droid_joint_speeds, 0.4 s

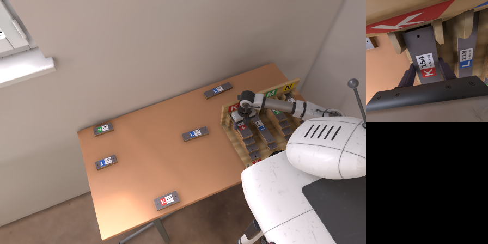R joints 75 91 -92 126 -90 88 51, 620 -84 86, 0 0 -100, 0 -100 0, 55. Torso joints 687. Base. Camera 11 432 1322, 51 -17 -84, -38 -93 -5

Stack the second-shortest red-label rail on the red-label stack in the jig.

[-0.04, -0.02, -0.03, -0.06, -0.01, -0.01, -0.02, 0.36, 0.000, 0.000, 0.000, 0.000]
